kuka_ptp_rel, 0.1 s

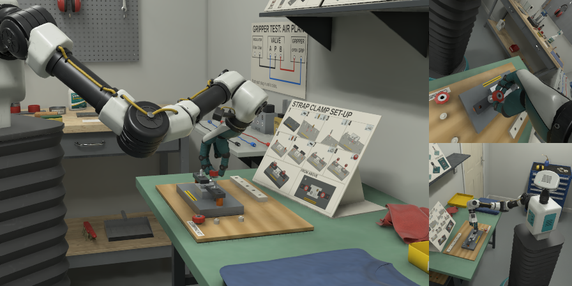R joints 19 47 90 84 -102 -76, 412 -395 121, 1 0 -100, 7 100 0, 23, tips 15 28 124, 24 67 125, 6 67 125, -11 43 56, -22 42 51. Torso joints 437. Base. Camera -741 -1287 481, 78 60 -19, 61 -79 0

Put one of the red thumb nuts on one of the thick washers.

PTP_REL {A1 0.02, A2 -0.05, A3 -0.13, A4 -0.07, A5 0.01, A6 -0.13}
GRIP(8.8)
